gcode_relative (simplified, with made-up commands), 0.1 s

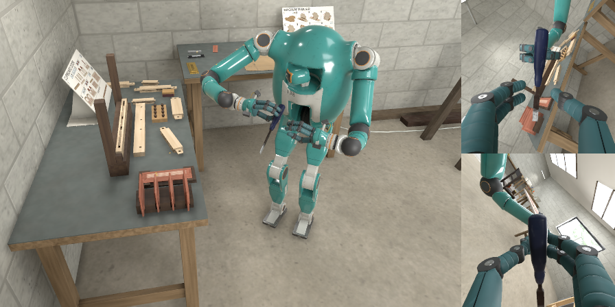R 457 -3 1011, 1 100 -4, 47 3 88, 20, tips 0 -18 145, 12 20 146, -12 19 146. L 506 75 984, 1 -100 1, -50 -1 -86, 39, tips 0 29 145, 12 -27 146, -12 -28 146. Base. Camera 1679 409 1703, -73 -37 -57, -46 89 1

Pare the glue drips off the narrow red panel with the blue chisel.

T1 G91 G1 X0.0 Y0.0 Z0.0 A0.0 B0.0 C0.0 S5.9
T2 G91 G1 X-0.4 Y0.3 Z-0.6 A0.0 B0.0 C0.0 S39.3
